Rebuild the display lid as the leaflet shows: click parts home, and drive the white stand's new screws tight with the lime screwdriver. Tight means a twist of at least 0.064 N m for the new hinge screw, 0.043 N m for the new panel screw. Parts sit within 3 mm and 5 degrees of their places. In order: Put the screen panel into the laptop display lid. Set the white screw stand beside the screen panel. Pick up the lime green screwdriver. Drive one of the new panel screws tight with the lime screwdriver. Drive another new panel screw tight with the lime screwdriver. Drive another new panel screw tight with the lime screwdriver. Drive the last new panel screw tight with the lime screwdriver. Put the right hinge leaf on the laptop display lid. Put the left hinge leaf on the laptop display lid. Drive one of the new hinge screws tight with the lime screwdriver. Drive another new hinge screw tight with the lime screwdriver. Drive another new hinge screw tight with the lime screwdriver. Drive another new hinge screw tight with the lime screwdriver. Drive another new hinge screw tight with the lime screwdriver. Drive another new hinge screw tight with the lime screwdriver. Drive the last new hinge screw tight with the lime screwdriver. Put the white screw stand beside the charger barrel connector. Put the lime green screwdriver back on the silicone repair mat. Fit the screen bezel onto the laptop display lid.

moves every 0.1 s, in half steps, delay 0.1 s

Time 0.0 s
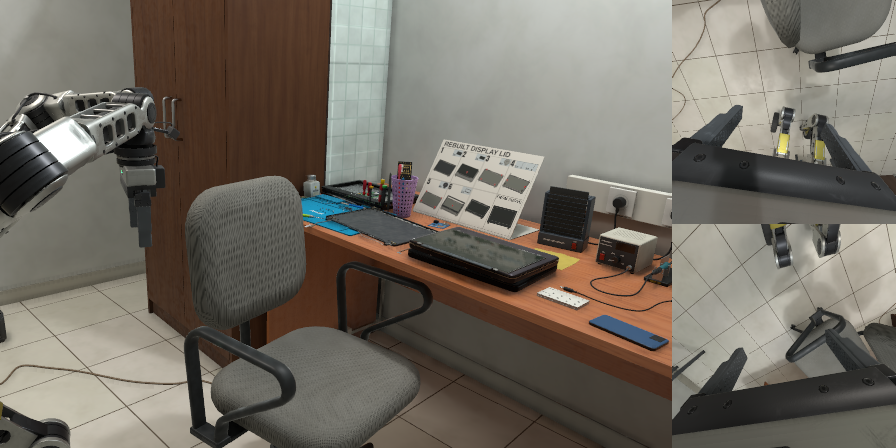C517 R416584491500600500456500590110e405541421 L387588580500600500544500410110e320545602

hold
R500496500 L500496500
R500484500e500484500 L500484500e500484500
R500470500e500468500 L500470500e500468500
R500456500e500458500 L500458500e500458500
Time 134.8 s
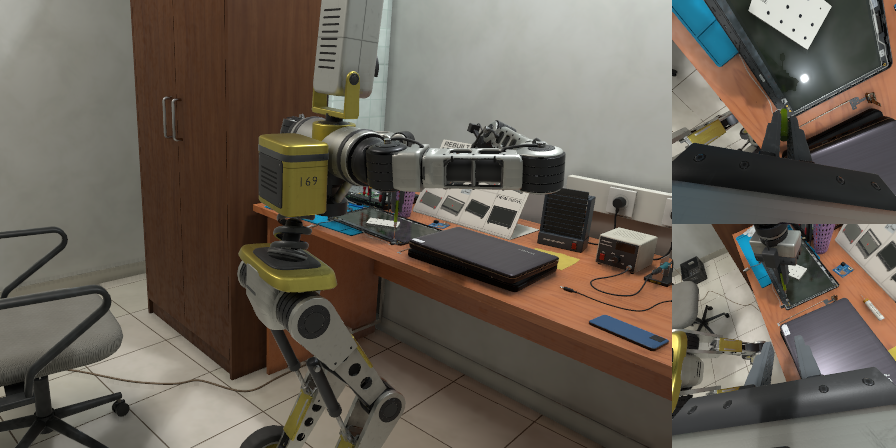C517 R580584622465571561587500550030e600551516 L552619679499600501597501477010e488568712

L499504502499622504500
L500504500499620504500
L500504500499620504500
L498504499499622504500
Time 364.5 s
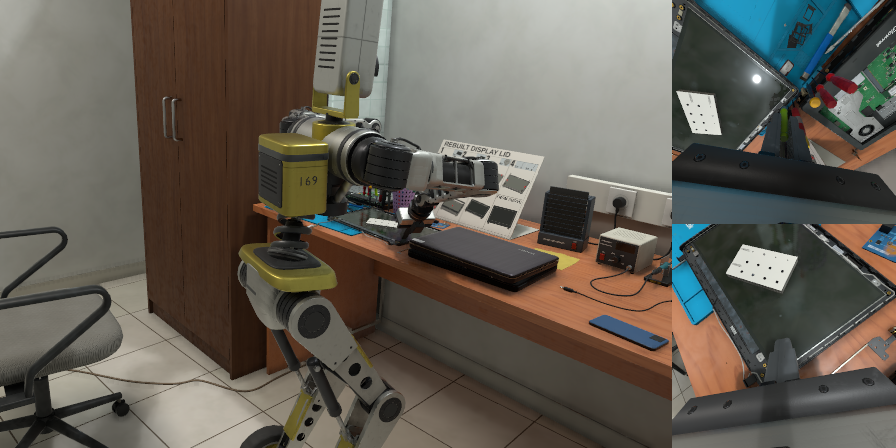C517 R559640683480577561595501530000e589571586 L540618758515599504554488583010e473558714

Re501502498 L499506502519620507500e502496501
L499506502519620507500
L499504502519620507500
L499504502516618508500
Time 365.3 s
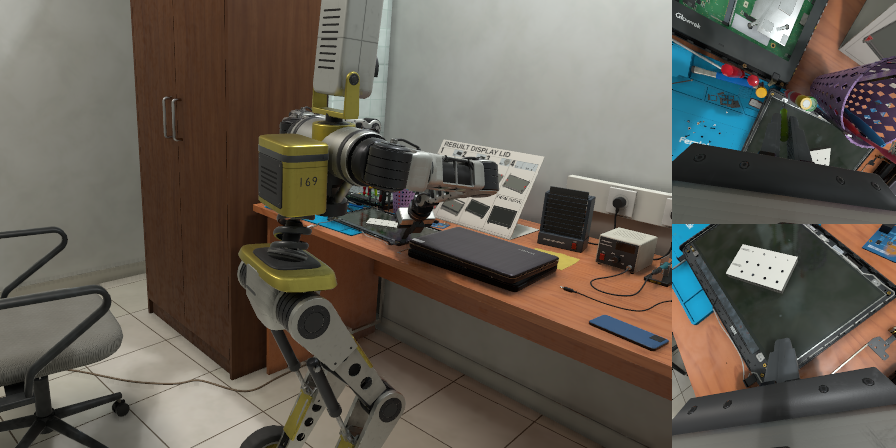C517 R559640683480577561595501530000e590571586 L540618758515599504573492432010e473558714

hold
hold
L502500501
L502494501500492500500
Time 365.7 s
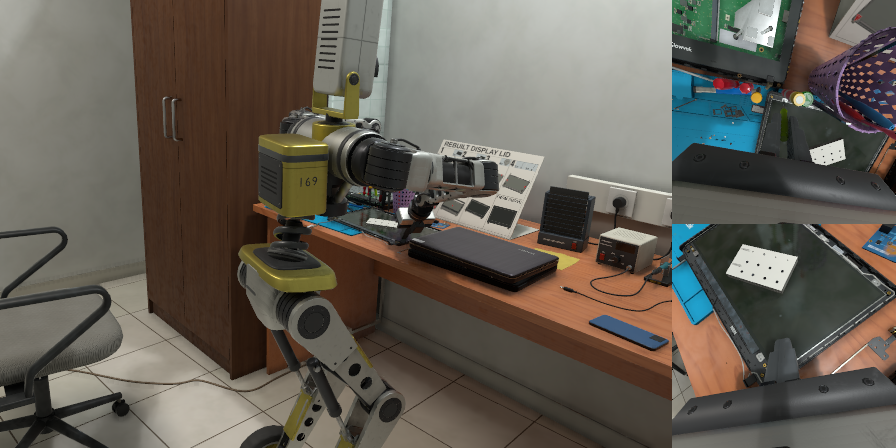C517 R559640683480577561595501530000e590571586 L540618758515599505569493428010e473558714

L502490501494450498500
Re499500502 L500490500487406495500e502490501
L500492500483386494500
L500492500483382494500
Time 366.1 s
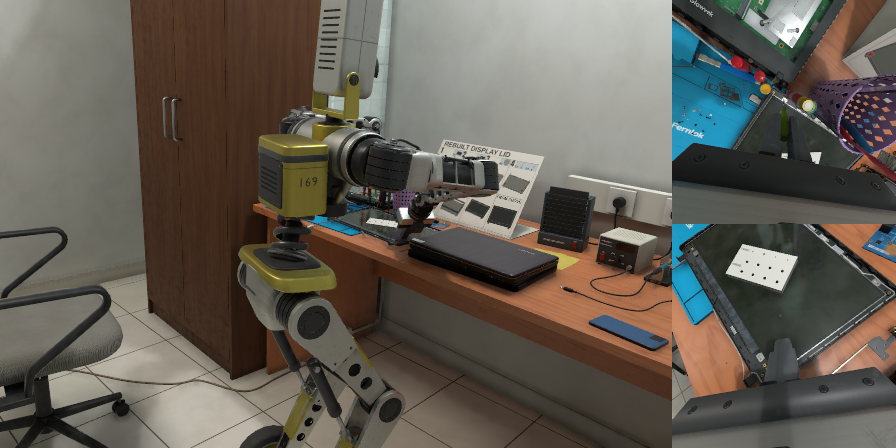C517 R559640683480577561595501530000e590570586 L540616758514599505597487478010e473557714

L500494500483380494500
L500494500483380494500
L500498500481380493500
L500500500481380493500
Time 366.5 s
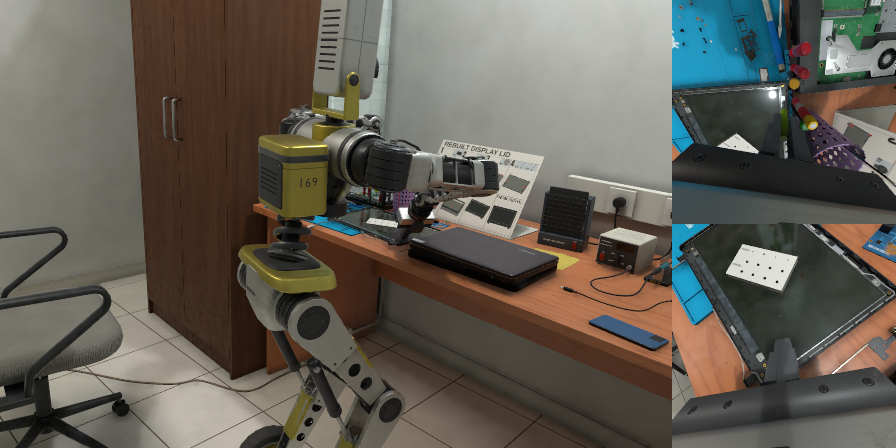C517 R559640683480577561595501530000e590570586 L540614758515599505576486563010e473557714

L500500500482382496500e501496498
L500500500482382496500
L500500500483380494500
L500502500483380494500
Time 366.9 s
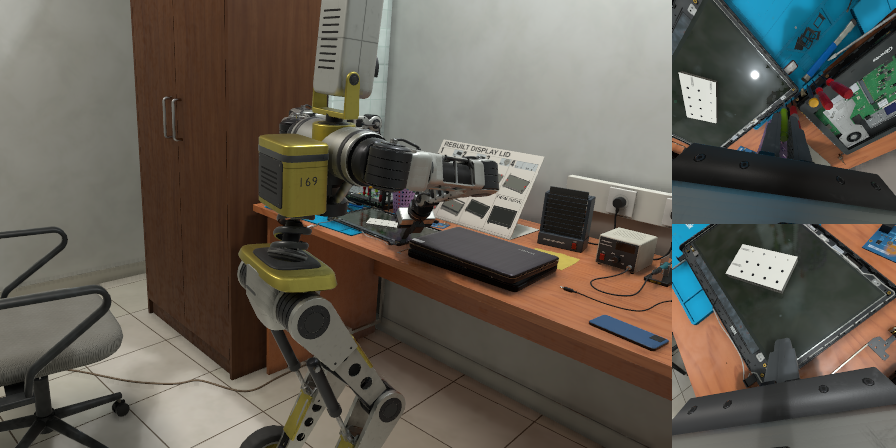C517 R559640683480577561595501530000e590570586 L540614758514599504498496600010e473557714

L500502500483380494500
Re500500500 L502500501482380496500e502492501
L502500501482382496500
L502500501483382494500
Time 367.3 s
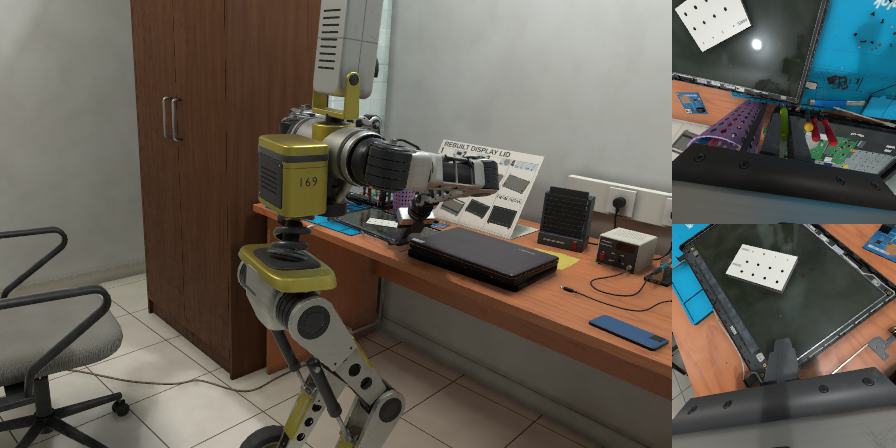C517 R559640683480577561595501530000e590570586 L540614758514599505421509561010e473556714

L500500500483380494500
L500500500483380494500
L502500501482382496500
L502500501482382496500
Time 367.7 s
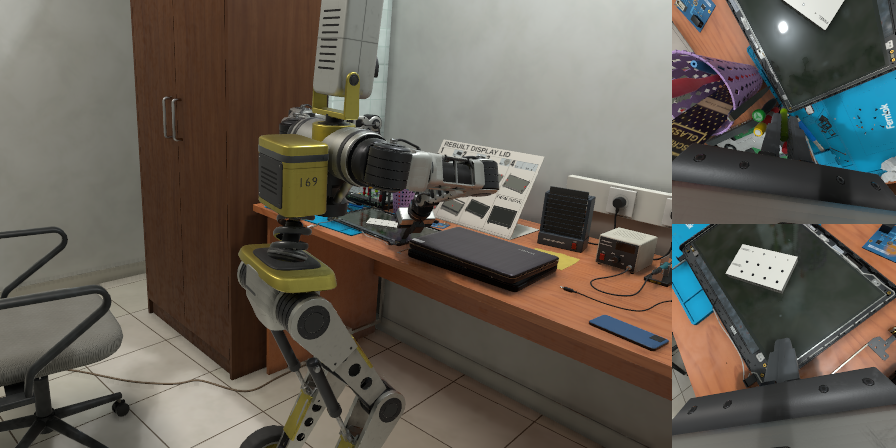C517 R559640683480577561595501530000e590570586 L540614758514599505404515476010e473556714

L502500501483380494500e504496501
L500502500483380494500
L500500500483380494500
L500500500482380496500
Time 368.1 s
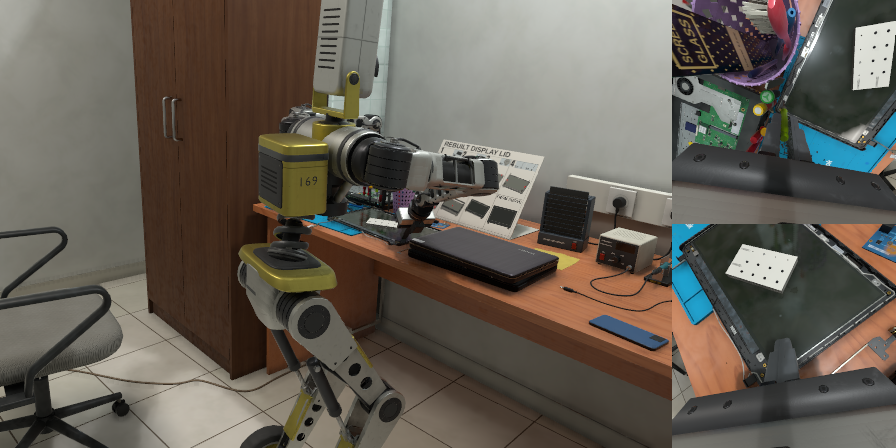C517 R559640683480577561595501530000e589570586 L540614758514599505460511409010e473556714

L499500502483382494500
L499502502483390494500e501492498
L499500502489430496500
L502498501496474499500
